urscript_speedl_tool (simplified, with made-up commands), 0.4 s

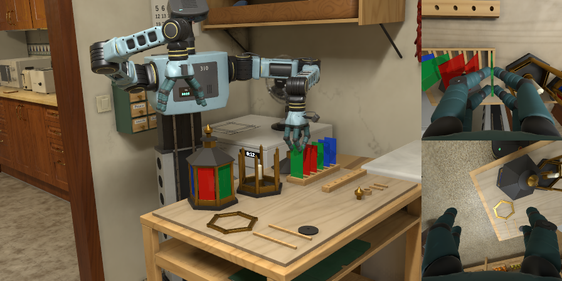R -103 243 1480, 0 100 0, 91 0 42, 112, tips 19 -66 131, 19 66 131, -19 66 131, -19 -66 131. L 289 464 1730, -2 100 -2, -72 -3 -69, 0, tips 19 7 131, 19 -7 131, -19 -6 131, -19 8 130. Base. Camera 616, -1 24 97, 100 6 0

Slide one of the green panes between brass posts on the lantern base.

right: speedl(in_tool([0.001, 0.000, 0.000, 0.00, 0.00, 0.00]), a=5)
right: rq_move(0)
right: set_thumb([0.000, 0.000, 0.000])
right: set_index([0.000, 0.000, 0.000])
right: set_middle([0.000, 0.000, 0.000])
right: set_ring([0.000, 0.000, 0.000])
left: speedl(in_tool([0.001, 0.052, -0.248, 0.01, 0.00, -0.31]), a=5)
left: rq_move(255)
left: set_thumb([0.000, 0.000, 0.000])
left: set_index([0.000, 0.000, 0.000])
left: set_middle([0.000, 0.000, 0.000])
left: set_ring([0.000, 0.000, 0.000])
set_base([0.000, 0.000, 0.000])
